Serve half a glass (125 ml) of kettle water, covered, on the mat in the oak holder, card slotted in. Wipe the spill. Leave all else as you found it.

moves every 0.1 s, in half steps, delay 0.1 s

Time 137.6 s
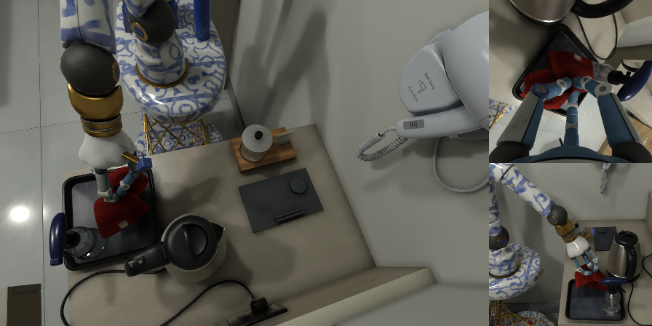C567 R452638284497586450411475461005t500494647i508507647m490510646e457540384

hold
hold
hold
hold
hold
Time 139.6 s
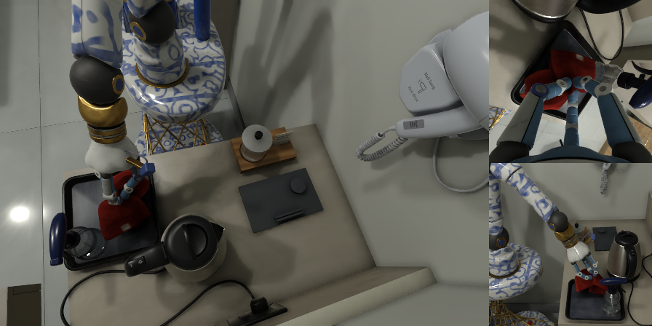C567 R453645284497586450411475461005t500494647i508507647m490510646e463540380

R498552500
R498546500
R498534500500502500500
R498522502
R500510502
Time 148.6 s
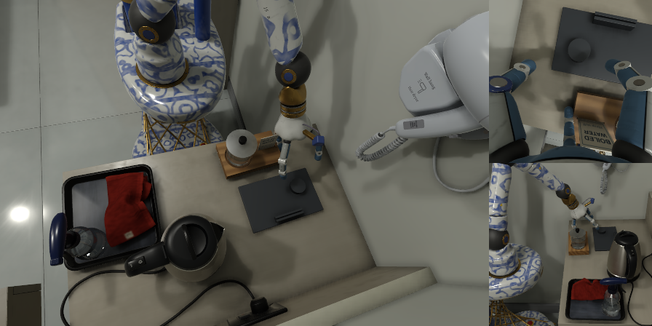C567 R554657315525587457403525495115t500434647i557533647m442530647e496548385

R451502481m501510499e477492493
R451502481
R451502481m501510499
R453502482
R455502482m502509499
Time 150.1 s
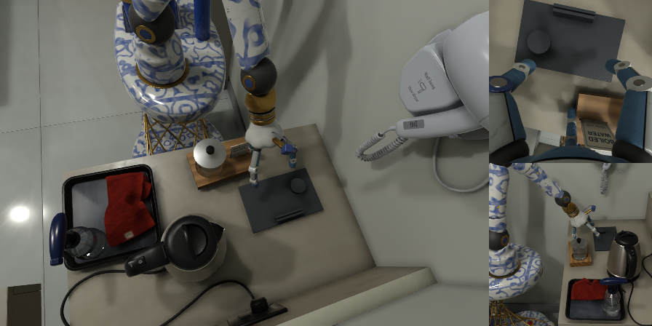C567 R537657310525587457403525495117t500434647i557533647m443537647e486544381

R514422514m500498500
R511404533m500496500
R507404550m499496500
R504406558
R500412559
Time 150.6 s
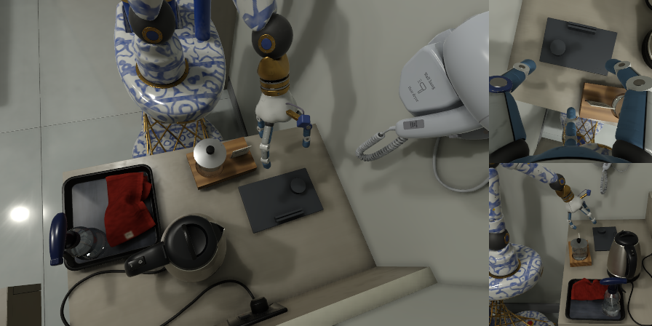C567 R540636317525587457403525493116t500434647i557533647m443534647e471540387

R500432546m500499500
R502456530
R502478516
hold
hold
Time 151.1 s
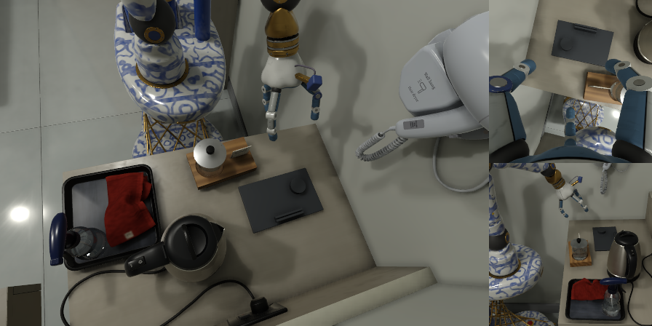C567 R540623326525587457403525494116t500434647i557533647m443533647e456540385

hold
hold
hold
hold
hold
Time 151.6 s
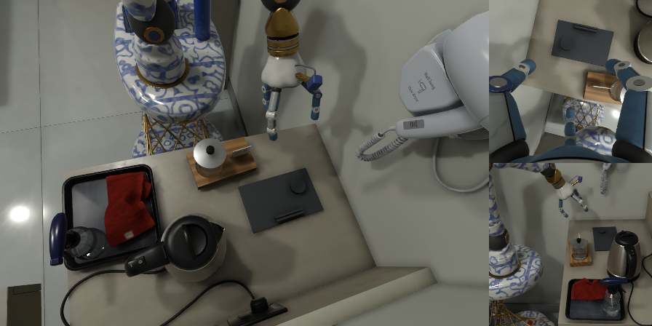C567 R541623326525587457403525494116t500434647i557533647m443533647e456540385

hold
hold
hold
hold
hold
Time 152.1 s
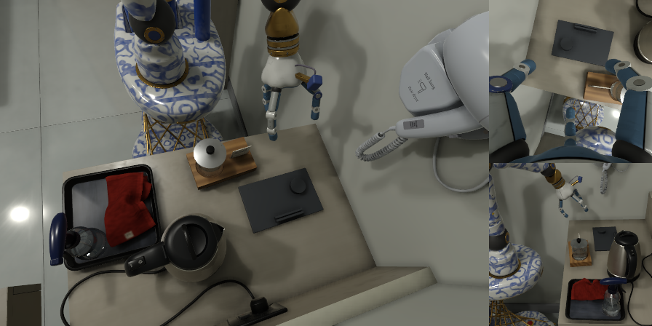C567 R541623326525587457403525494116t500434647i557533647m443533647e456540385

hold
hold
hold
hold
hold
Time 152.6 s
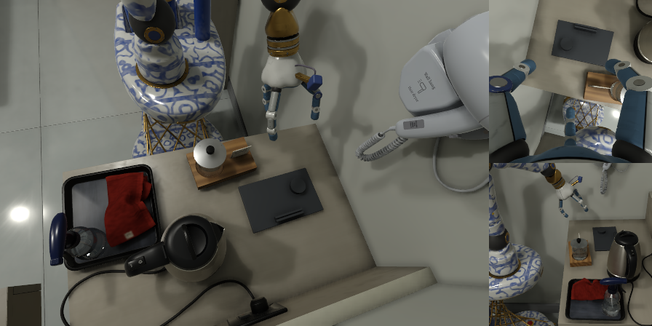C567 R541623326525587457403525494116t500434647i557533647m443533647e456540385

hold
hold
hold
hold
hold
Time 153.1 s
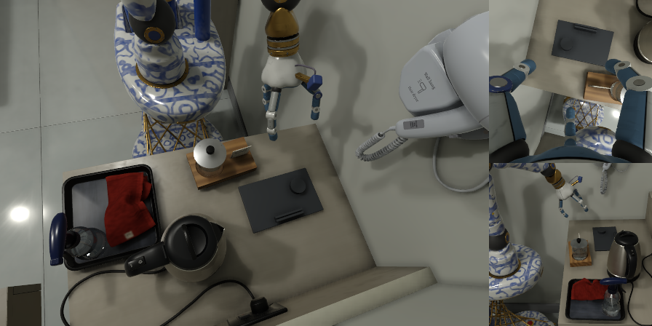C567 R541623326525587457403525494116t500434647i557533647m443533647e456540385

done
